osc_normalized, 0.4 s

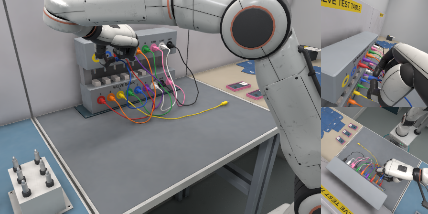R 703 170 1061, 43 -19 -88, 14 -95 28, 0, tips 25 51 154, 26 79 157, 9 64 89, -14 61 80, -31 59 73. Base. Camera -83 460 1312, 77 -45 -45, -50 -87 1

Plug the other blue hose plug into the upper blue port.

[0.098, 0.005, -0.014, -0.008, 0.000, 0.009, 1.00, 0.000, 0.000, 0.000, 0.000, 0.000, 0.000, 0.000, 0.000, 0.000, 0.000, 0.000, 0.000, 0.000, 0.000, 0.000, 0.000, 0.000, 0.000]
